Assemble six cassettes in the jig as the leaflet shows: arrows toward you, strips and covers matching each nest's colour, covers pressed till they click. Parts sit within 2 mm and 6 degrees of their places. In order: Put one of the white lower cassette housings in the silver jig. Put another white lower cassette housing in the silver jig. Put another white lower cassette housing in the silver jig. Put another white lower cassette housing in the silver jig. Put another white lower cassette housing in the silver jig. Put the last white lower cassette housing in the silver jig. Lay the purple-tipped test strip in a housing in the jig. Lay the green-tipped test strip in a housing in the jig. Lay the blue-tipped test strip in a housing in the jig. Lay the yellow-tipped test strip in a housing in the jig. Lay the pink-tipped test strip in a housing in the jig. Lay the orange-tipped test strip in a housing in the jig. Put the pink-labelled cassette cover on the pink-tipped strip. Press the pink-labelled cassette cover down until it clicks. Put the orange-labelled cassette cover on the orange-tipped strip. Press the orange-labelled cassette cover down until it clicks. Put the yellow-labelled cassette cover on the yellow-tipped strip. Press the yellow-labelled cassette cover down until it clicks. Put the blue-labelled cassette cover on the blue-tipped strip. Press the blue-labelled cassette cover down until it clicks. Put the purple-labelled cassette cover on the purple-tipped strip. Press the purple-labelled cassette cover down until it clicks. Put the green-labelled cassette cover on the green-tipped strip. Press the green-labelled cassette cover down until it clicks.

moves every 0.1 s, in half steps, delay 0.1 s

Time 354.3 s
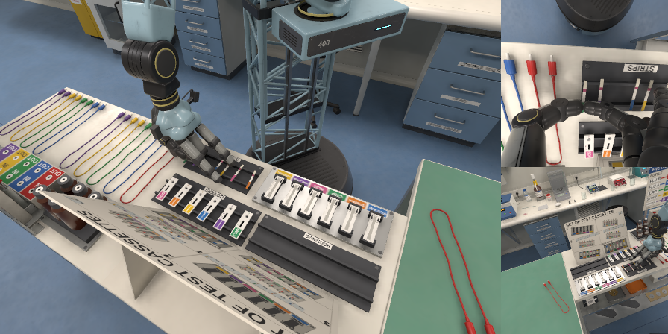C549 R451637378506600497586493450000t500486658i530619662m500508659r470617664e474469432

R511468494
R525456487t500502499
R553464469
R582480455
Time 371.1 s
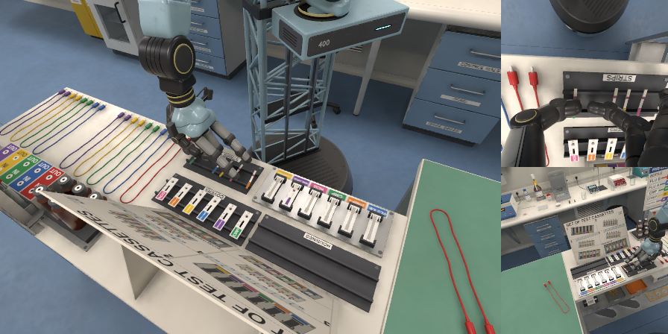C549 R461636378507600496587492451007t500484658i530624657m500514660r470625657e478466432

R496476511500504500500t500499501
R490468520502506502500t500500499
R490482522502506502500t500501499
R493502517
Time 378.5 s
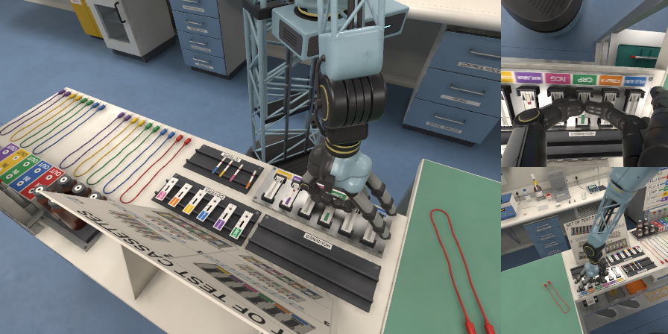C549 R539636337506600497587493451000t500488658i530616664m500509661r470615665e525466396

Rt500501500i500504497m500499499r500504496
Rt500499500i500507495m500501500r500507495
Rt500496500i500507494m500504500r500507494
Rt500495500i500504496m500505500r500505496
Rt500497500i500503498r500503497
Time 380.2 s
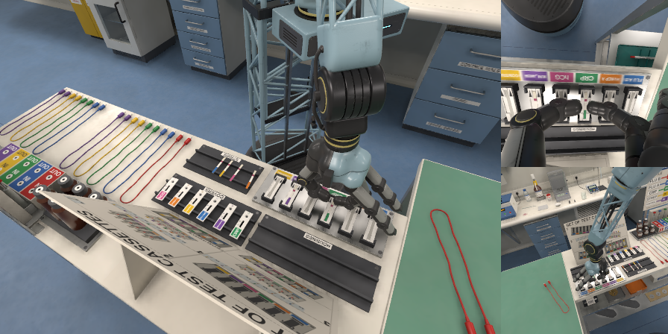C549 R537632338506600497587493451007t500484658i530625657m500514660r470624657e524464398

R415488551
R402498556
R397500558
R397500558
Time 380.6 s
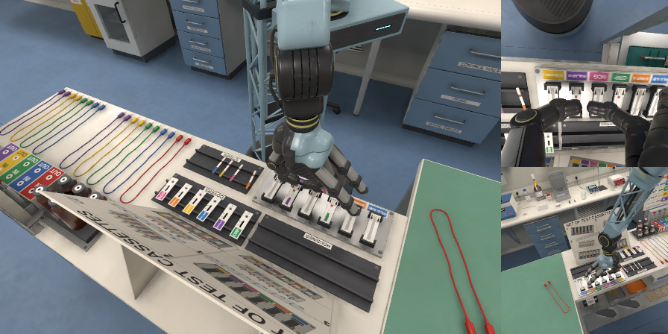C549 R519629348507600496587493451007t500484658i530625657m500514660r470624657e515460407

R397500558
R399500558
R401500558500502502500
R399500558
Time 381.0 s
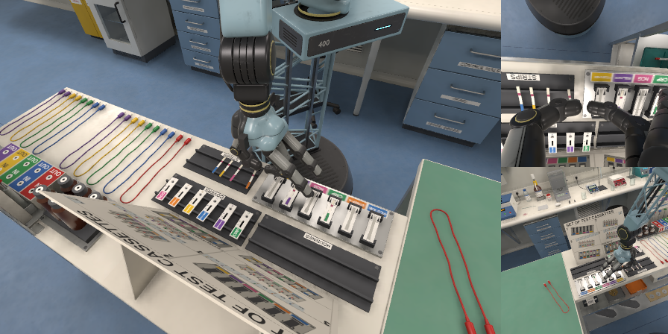C549 R499629360507600496587492451007t500484658i530625657m500514660r470624657e502459417

R402500556
R411504552
R425508542
R450514529
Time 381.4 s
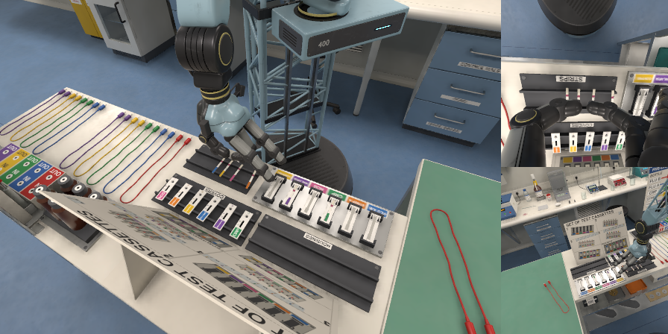C549 R479630372507600496587492451007t500484658i530625657m500514660r470624657e492459427

R473518515
R491514504
hold
hold
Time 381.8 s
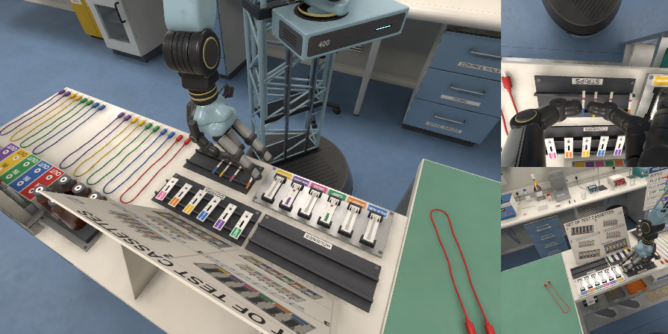C549 R474633374506600496587493451007t500484658i530625657m500514660r470624657e487461428

hold
hold
R500510500
R502520502
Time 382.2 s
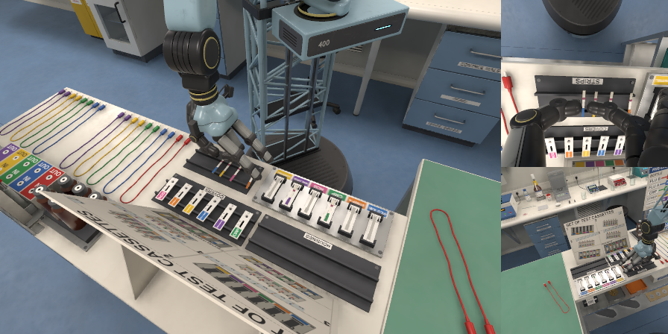C549 R474633375506600496587493450007t500484658i530625657m500514660r470624657e487461428

R502522500
R502518500
R500512500
R500508500
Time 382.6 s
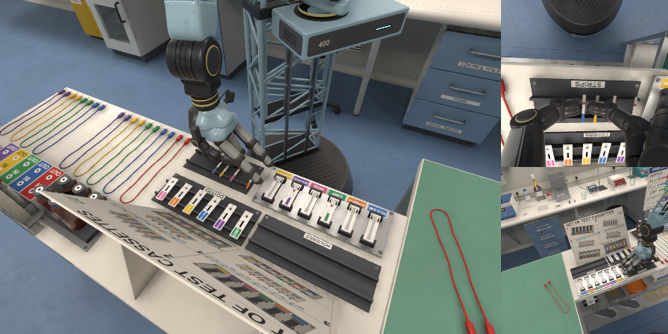C549 R474637375506600496587493450007t500484658i530625657m500514660r470624657e486464425

R500504500
hold
Rt500499501
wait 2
Rt500502501m500497500
Rt500504501m500495500
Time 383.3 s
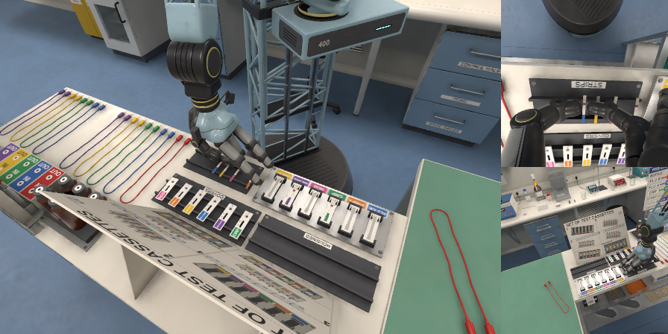C549 R474637375506600496587493450006t500484657i530625657m500514660r470624657e486464425

hold
Rt500504501m500495500
Rt500503501
Rt500499500m500499499
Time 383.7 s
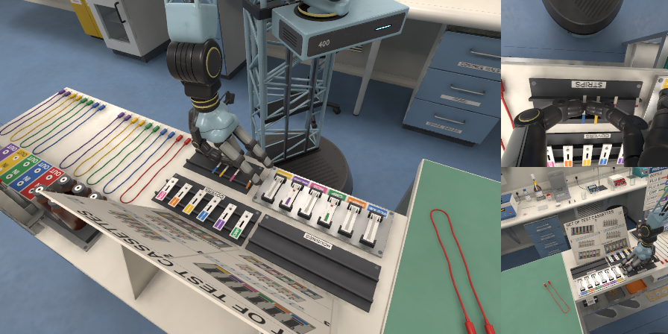C549 R474637375506600496587493451000t500488658i530625657m500510660r470624657e486464425

Ri500497503m500498498r500497503
Ri500494505r500496504
Rt500501500i500495504m500497499r500495505
R500502502r500494505
Ri500497502r500497502
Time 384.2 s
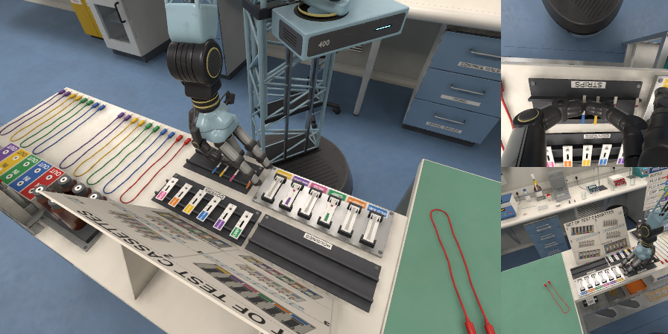C549 R474637374506600496587493451000t500488657i530619661m500509660r470621660e486464425

Ri500497502r500499500
Ri500497502r500499501
R500498502r500498501
R500492502
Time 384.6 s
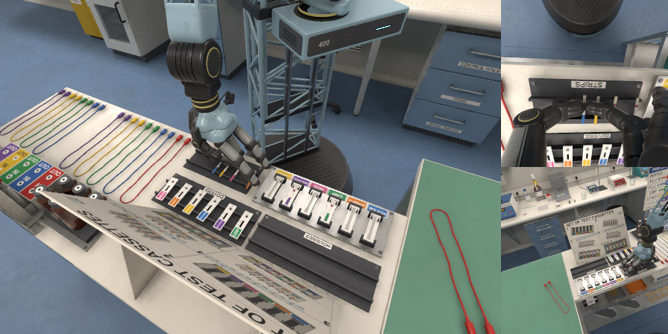C549 R474637374506600496587493451000t500488657i530616664m500509660r470618663e486464425

R507478497
R516460491
R541458477
R571472459
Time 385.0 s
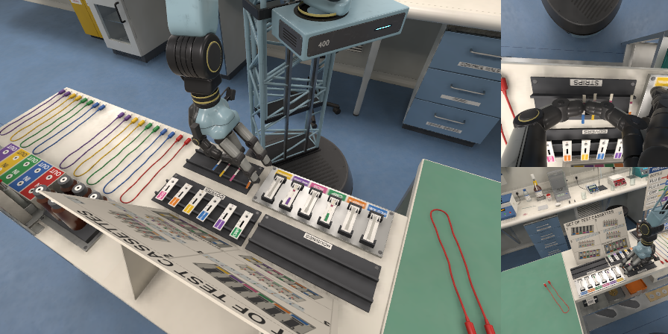C549 R475633374506600496587493450000t500488658i530616664m500509660r470615664e488461427

R594490447
R601498442
R603498442
R603500442
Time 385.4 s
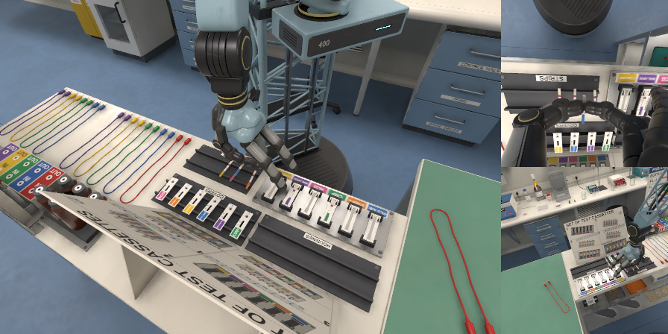C549 R492629364506600496586493450000t500488658i530616664m500509660r470615664e499459421

R603500442
R601500442
R601500442
R601500442
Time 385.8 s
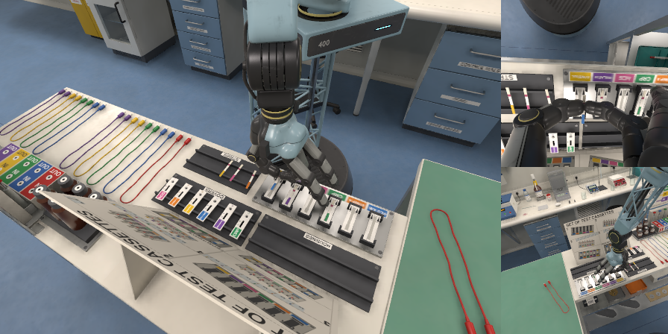C549 R513629352506600497587494450000t500488658i530616664m500509660r470615664e511459411

R601500442e546512460
R603500442e546514460
R600500444e550516461
R600500444e556516462
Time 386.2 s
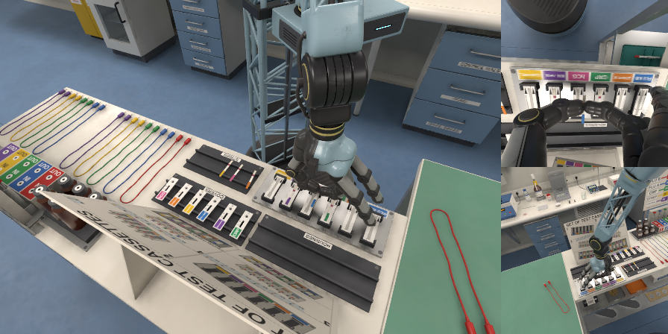C549 R534629340506600497587494450000t500488658i530616664m500509660r470615664e522462402

R596500447e554518466
R585502451e547520468
R564506462e536518474
R541514477e523516478
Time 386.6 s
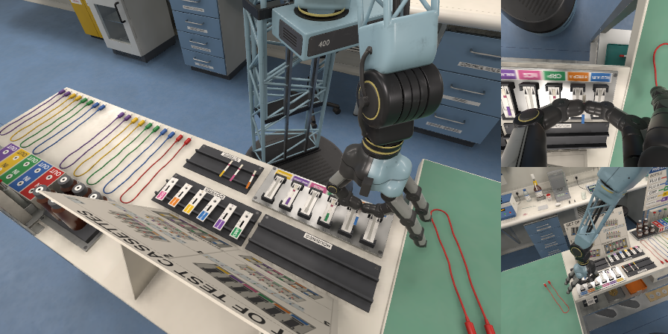C549 R553630329505600497587494450000t500488658i530616664m500509660r470615664e533465395

R520514490e509512483
Re502506492
R500500500
hold
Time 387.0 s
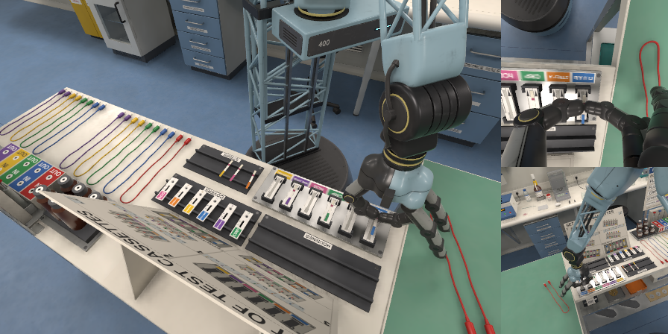C549 R559632326505600497587494450000t500488658i530616664m500509660r470615664e537468391

hold
hold
R498508500
R496514499
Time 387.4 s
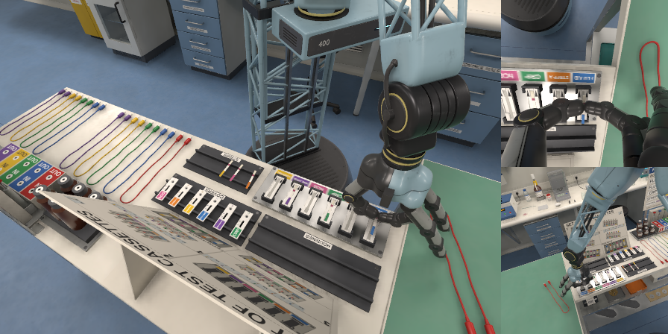C549 R559632326506600496587493450000t500488658i530616664m500509660r470615664e536468391

R496518499
R498514500
R500508500
R500504500
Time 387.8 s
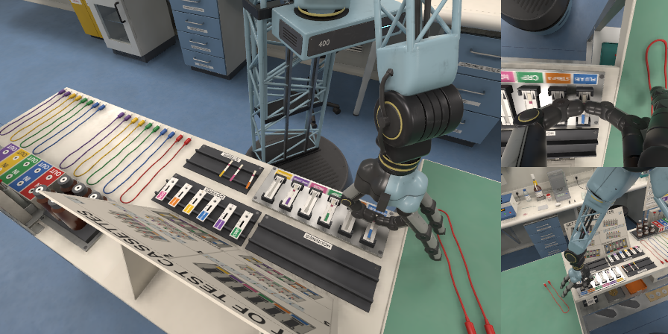C549 R559635326506600496587493450000t500488658i530616664m500509660r470615664e536470389

R500502500
hold
hold
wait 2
Rt500501500i500504497m500500499r500505497
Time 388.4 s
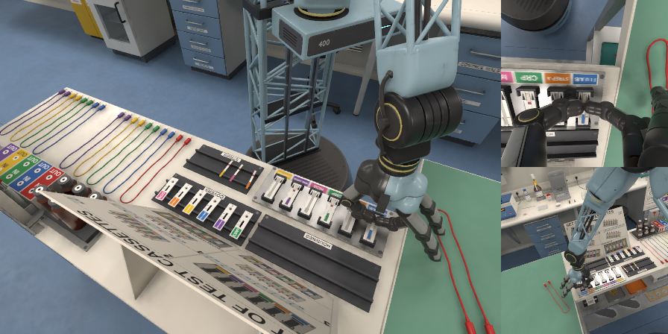C549 R559636326506600496587493450000t500488658i530616664m500509660r470615664e536470389

Rt500499500i500507495m500501500r500507495
Rt500496500i500507495m500504500r500506495
Ri500505496m500505500r500504496
hold
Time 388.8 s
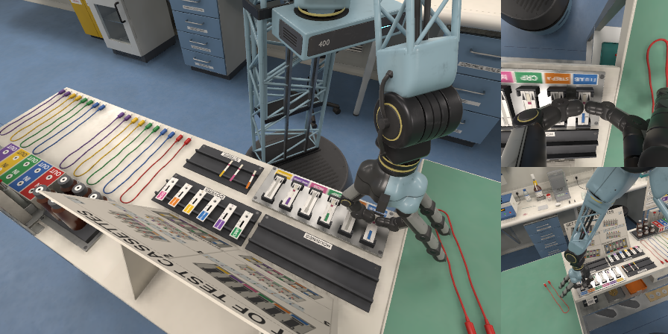C549 R559636326506600496587493450002t500486658i530623658m500511660r470622659e536470389

hold
Ri500502498r500501499
Ri500502498
Rr500501500
hold
Ri500503497
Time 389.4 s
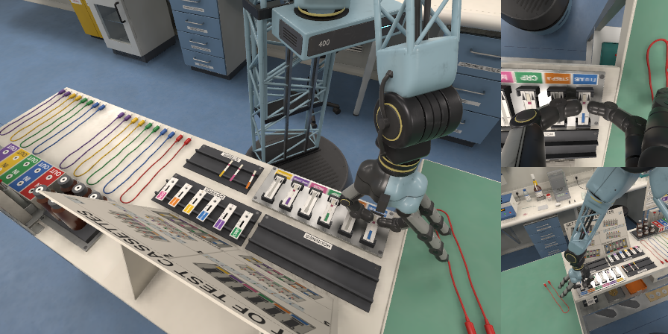C549 R559636326506600496587493450007t500484658i530623659m500514660r470625657e536470389

R500496500
R500490500
R493480505
R479468512
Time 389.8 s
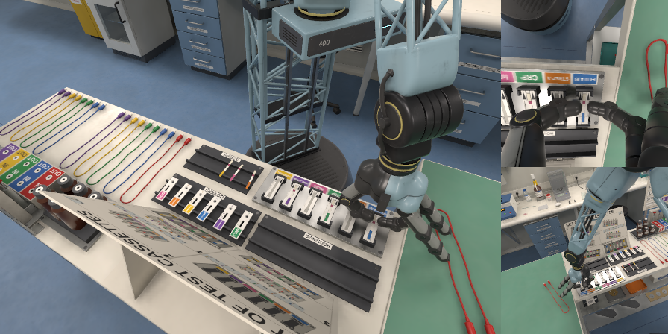C549 R559635326506600496587493450007t500484658i530622659m500514660r470625657e536469389

R457468524
R431482540
R413494550
R404500555
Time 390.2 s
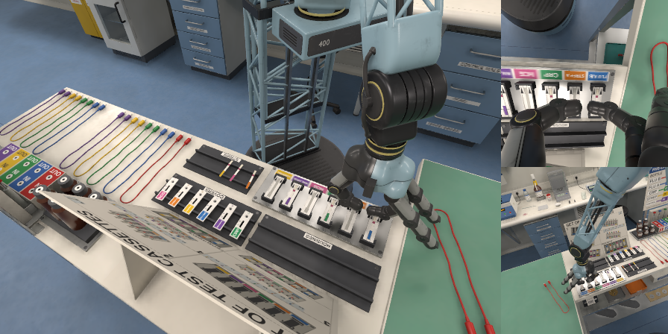C549 R550629330506600496587493451007t500484658i530622659m500514660r470625657e531465396

R404500555
R404500555
R404500555
R406500555502500500500
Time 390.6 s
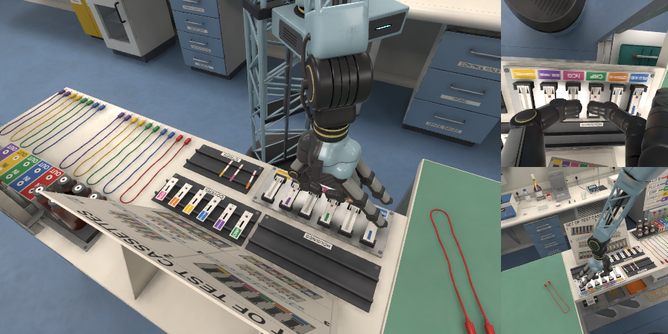C549 R531629342506600496587493451007t500484658i530622659m500514660r470625657e519461403

R406500553
R406500553
R404498555
R404500555
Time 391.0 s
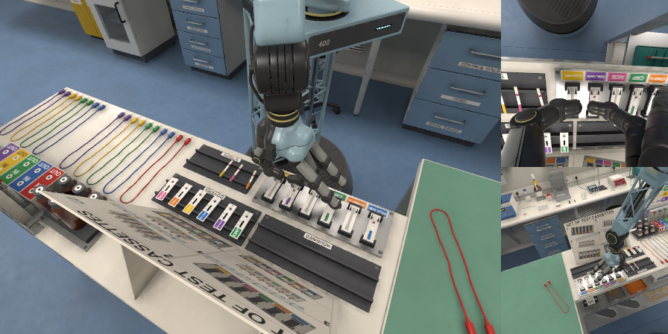C549 R511629353506600496587493451007t500484658i530622659m500514660r470625657e508460412

R404500555
R406500553
R413502550
R424506544
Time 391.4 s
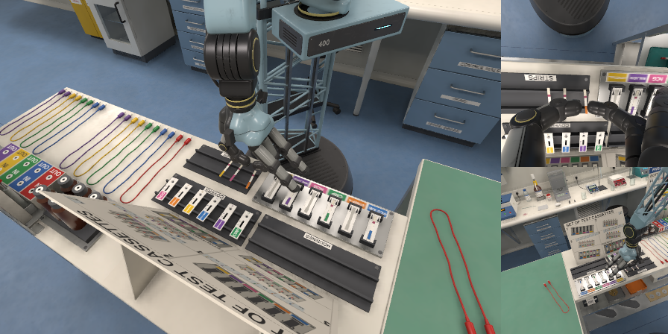C549 R492629364506600496587493451007t500484658i530622659m500514660r470625657e496459422

R443512532
R468516518
R486516508
hold
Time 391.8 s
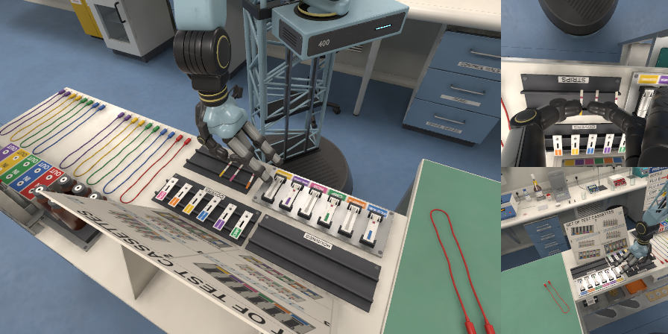C549 R480631371507600497587493451007t500484658i530622659m500514660r470625657e489461426

hold
hold
R500500500
hold
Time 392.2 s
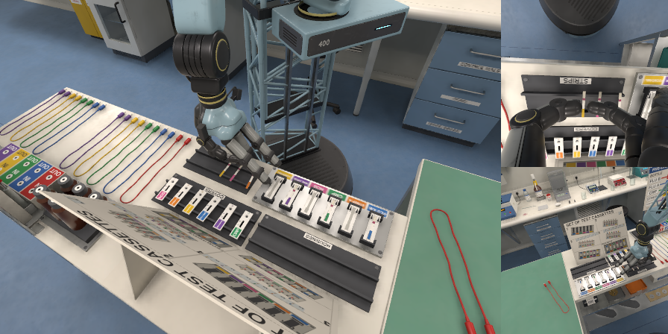C549 R479632372506600497587493450007t500484658i530622659m500514660r470625657e489461426

hold
hold
R502510500
R502518500
R502522500
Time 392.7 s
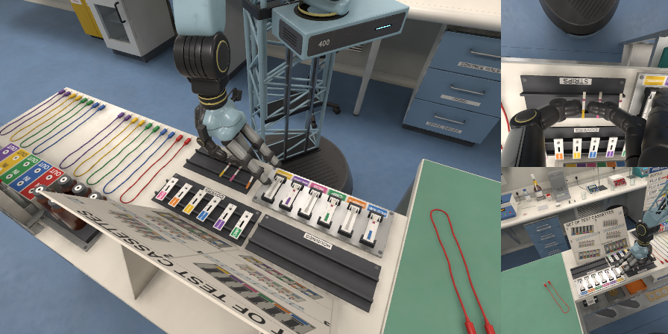C549 R479634372506600497587493450007t500484658i530622659m500514660r470625657e489462425

R500518500
R500512500
R500508500
hold
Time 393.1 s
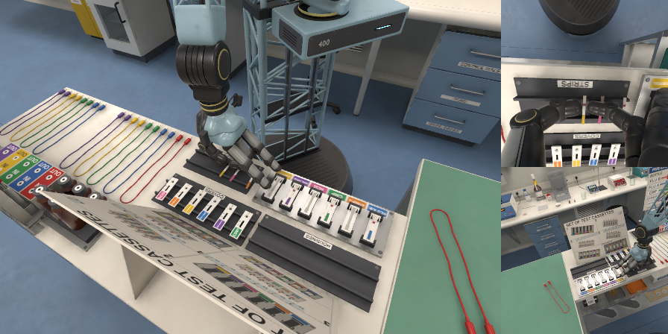C549 R479637372506600497587493451007t500484657i530622659m500514660r470625657e487464423

hold
Rt500499501
hold
Rt500499502
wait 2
Rt500502501i500502498m500496500
Rt500504501m500495500
R502504500m500495500
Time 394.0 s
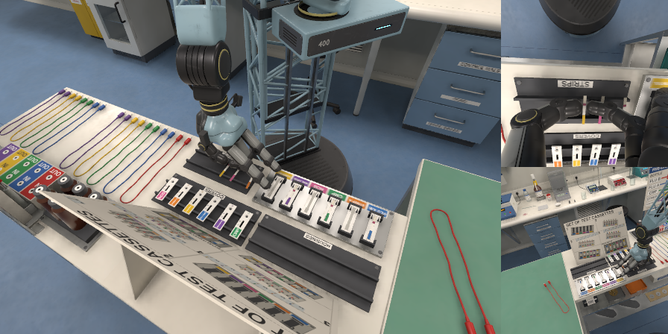C549 R479637372506600497587493451004t500485657i530622660m500513660r470625657e487464422

Rt500504501i500503497m500495500
Rt500503501
Rt500499500m500499499
Rt500499499i500501499m500498498r500498502
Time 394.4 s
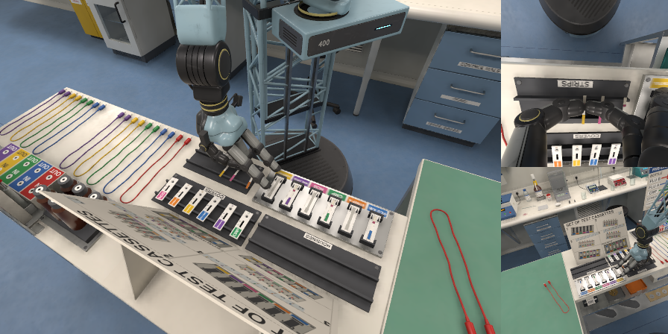C549 R479637372506600497587493451000t500488658i530621660m500509661r470625657e487464422

Rr500496503
Rt500501500i500500499m500497499r500496503
Ri500500499r500497503
Ri500501499r500495504
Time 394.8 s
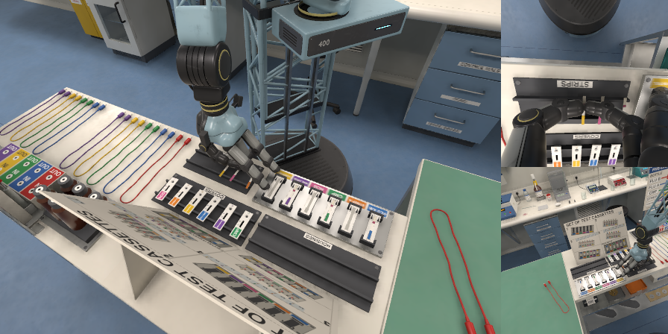C549 R479637371506600497587493451000t500488657i530618663m500509660r470621660e487464422

hold
hold
R500498500
R500492500
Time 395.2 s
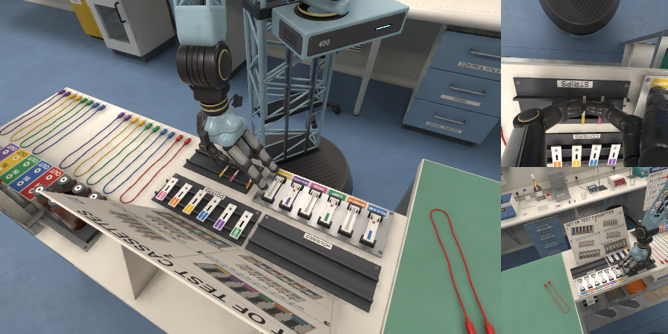C549 R479637371506600497587493451000t500488657i530616665m500509660r470616664e487464422

R505478497t500501500
R516460493
R536458481
R566472464
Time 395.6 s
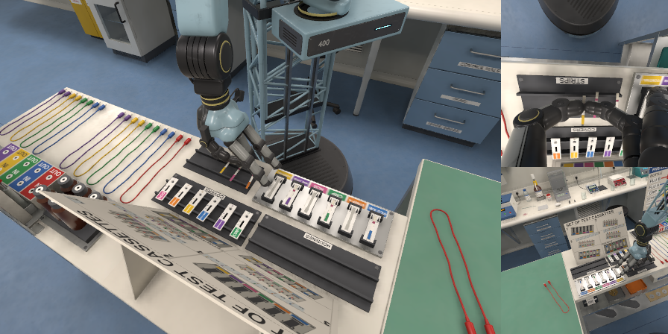C549 R481632370506600497587493450000t500487658i530616665m500509660r470616664e490461425

R587490450
R597498443
R589500448
R578504456
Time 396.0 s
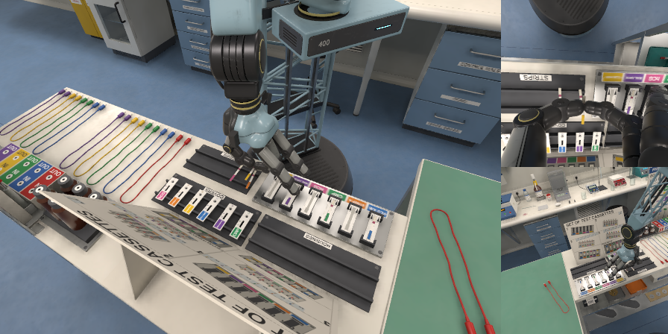C549 R499629360506600497587493450000t500487658i530616665m500509660r470616664e500459419

R557508468
R536514481
R518512491
R507508497
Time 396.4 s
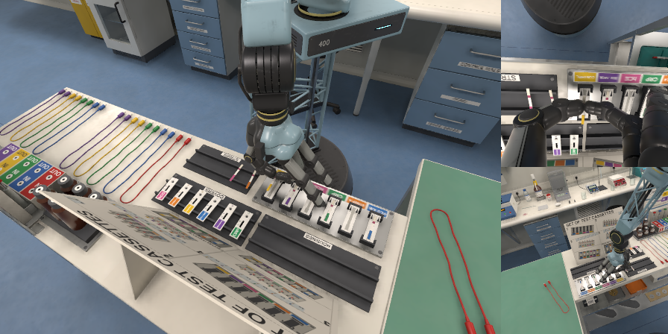C549 R509631354506600497587494450000t500487658i530616664m500509660r470616664e507460412

hold
hold
hold
hold
R500506500
